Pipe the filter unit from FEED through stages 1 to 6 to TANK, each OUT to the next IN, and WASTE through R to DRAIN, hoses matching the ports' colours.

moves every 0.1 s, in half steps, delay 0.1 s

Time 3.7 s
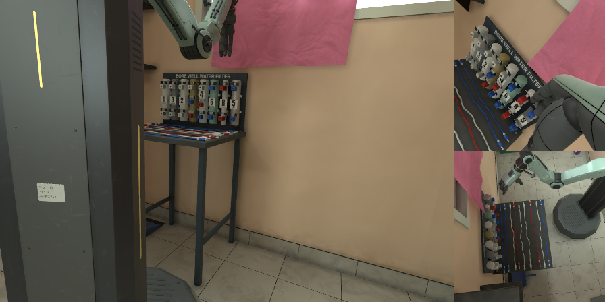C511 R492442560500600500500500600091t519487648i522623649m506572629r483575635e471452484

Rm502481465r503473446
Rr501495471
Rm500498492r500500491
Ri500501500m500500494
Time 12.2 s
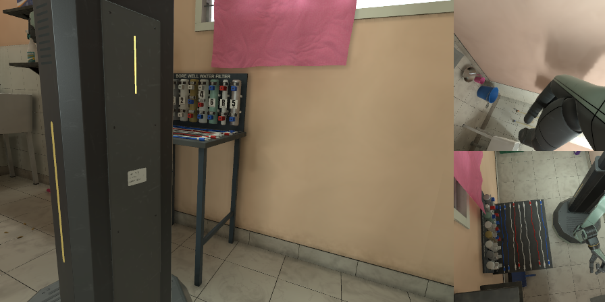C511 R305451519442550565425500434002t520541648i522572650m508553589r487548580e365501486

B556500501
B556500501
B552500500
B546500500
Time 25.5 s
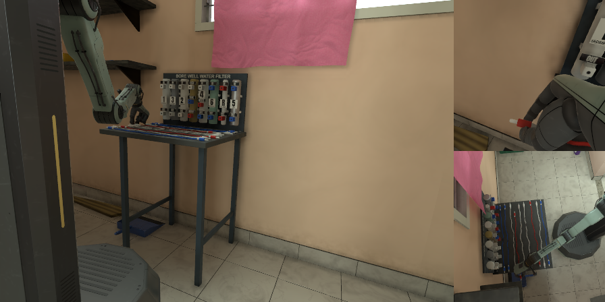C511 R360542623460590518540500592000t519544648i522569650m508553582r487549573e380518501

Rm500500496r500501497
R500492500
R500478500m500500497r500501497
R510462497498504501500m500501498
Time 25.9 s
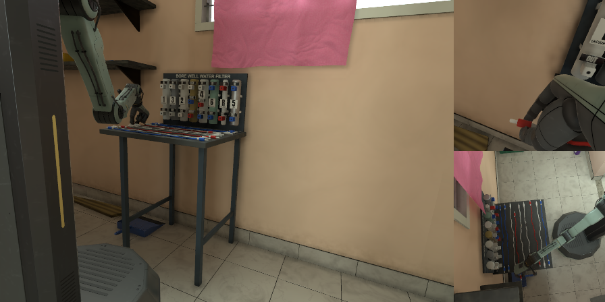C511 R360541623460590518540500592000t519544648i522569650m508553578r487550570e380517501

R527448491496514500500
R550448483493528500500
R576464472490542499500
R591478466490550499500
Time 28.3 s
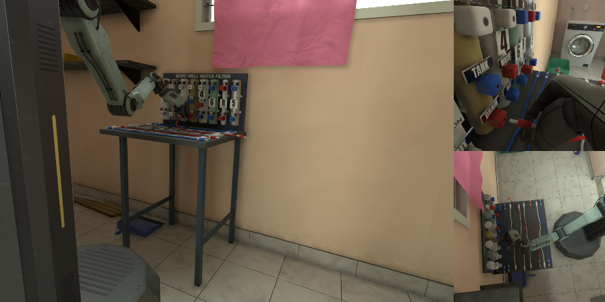C511 R439524611522584550591500460000t519544648i522569650m508554576r487551568e390510511

R500502504498504501500
R499506510494512501500
R498506513494514501500
R500502512
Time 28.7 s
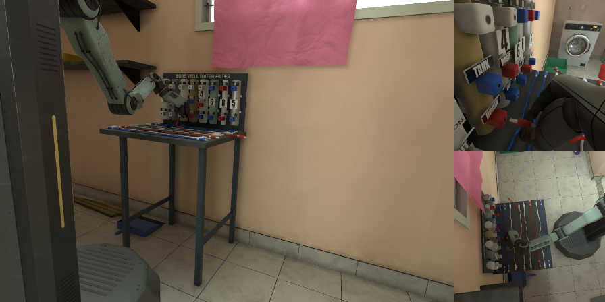C511 R439525612524585546589500455000t520544648i522569650m508554576r487552567e390506516

R504500507
R504498507
R505500509
R503500510
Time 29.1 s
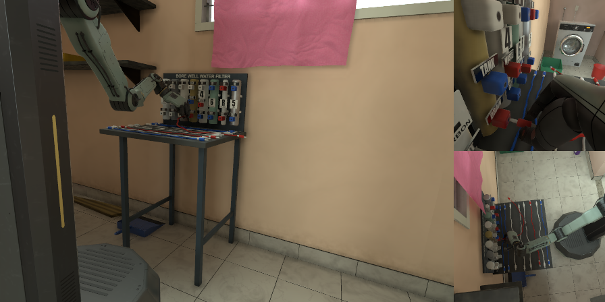C511 R440525614525586546588500453000t520544648i522569650m508554576r487552567e390504517

R503500510
R503500510
R505498513
R505498516
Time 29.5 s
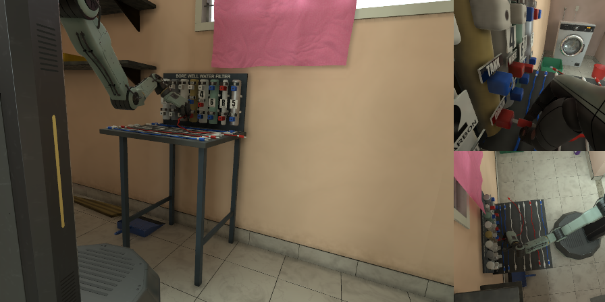C511 R441525615525586545588500453000t519545648i522568649m508554576r487552567e391502519

R503498512t501512496
hold
hold
hold
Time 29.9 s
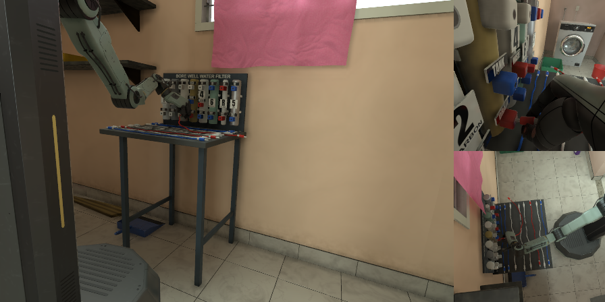C511 R441525617525586545588500453000t519550646i523564648m508554576r487552567e391502520

hold
R500500500500500500500
hold
Ri502488496
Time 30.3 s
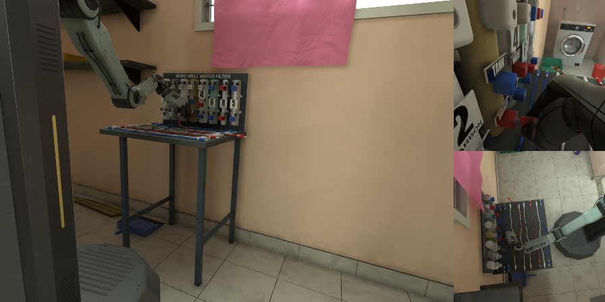C511 R441526616524586545588500453000t519550646i523563648m508554576r487552567e391502519

hold
R500500500500500500500t502511496
Ri502487495
hold
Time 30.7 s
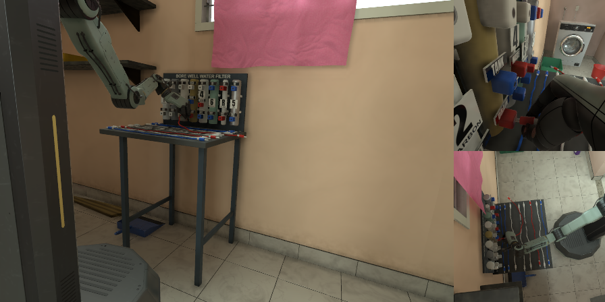C511 R441526616524586544588500453000t519550646i523563648m508554576r487552567e391502519

hold
Rt502512496
R500500500
hold
hold
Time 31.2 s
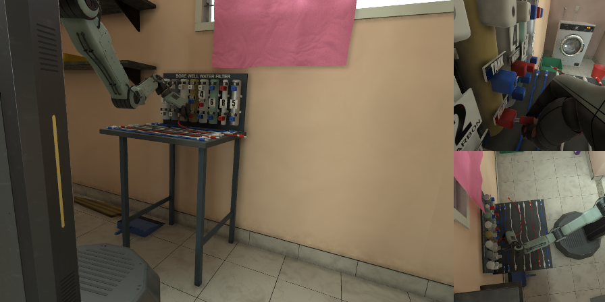C511 R441526616524586544588500453000t519550647i523563648m508554576r487552567e391502519

hold
Rt503513495
R500496504t503510497i502490496m500500502r500499502
R502492508502500499500t502501499i500499499r500498506
R502492508t501493501i499507501m500497509r500497511
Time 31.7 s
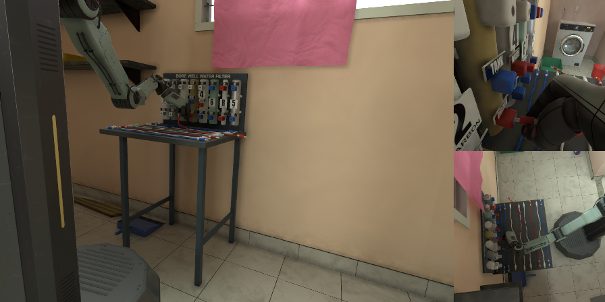C511 R441526616524586545588500453000t518550647i522563649m508554577r487551568e391501520

Rt501491502i499508502m500499507r500498510
Rt501491502i499507501m500500506r500499509
Rt501494502m500500503
R499500498t500498500m500500503r500500501
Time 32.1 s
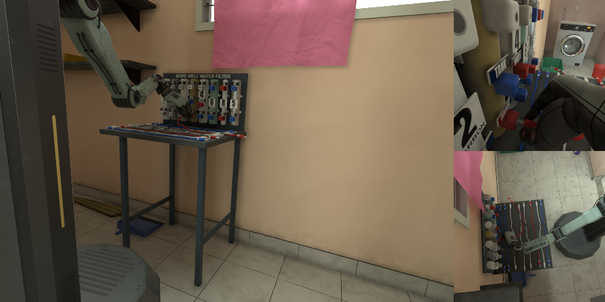C511 R442525617525586545588500453003t519540649i521573650m508553585r487548580e391501520

Rt500501500i500499500m500500503
R501500497i500499500m499500503
R501498497
R500496496m500500501
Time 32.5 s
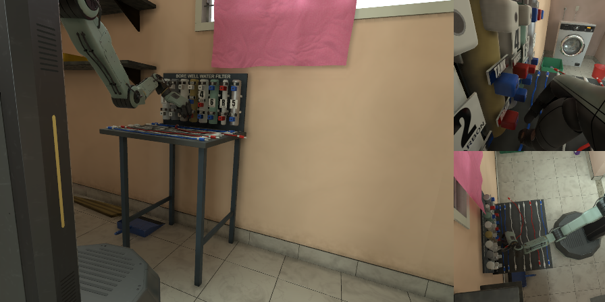C511 R442525617525586545588500453003t519540649i521572650m508552589r487548580e391501520

hold
R501498497
hold
hold
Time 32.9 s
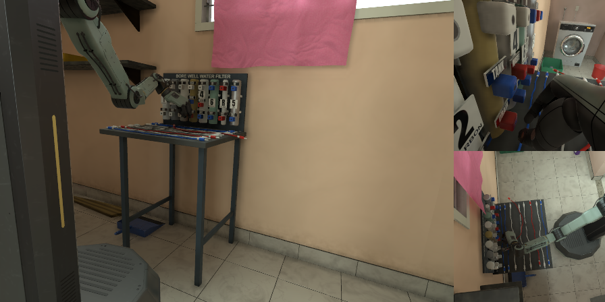C511 R442524616525586545588500453003t519540649i521572650m508552589r487548580e391502519

hold
hold
hold
hold
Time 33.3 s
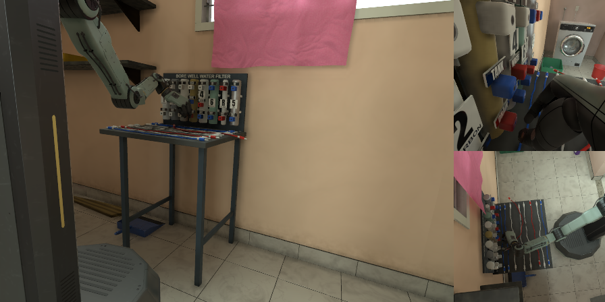C511 R442524616525586545588500453003t519540649i521572650m508552589r487548580e391502519

hold
hold
hold
hold
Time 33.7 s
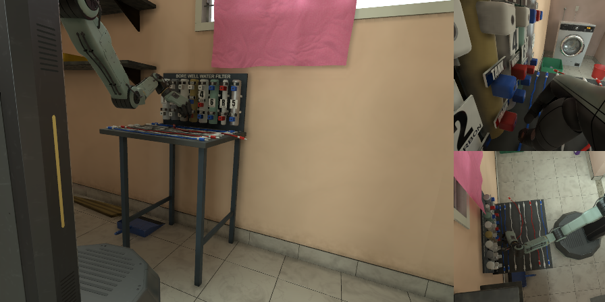C511 R442524616525586545588500453003t519540649i521572650m508552589r487548580e391502519

hold
hold
hold
hold
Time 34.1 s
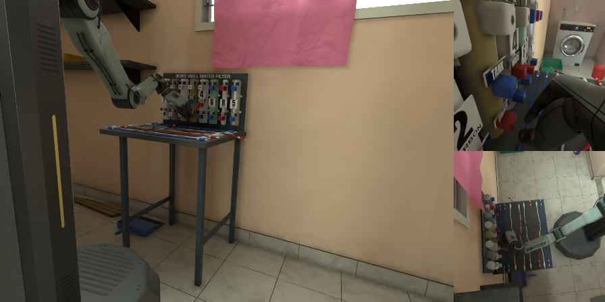C511 R442524616525586545588500453003t519540649i521572650m508552589r487548580e391502519

hold
hold
hold
R485502486501484497500t500497500i500502500
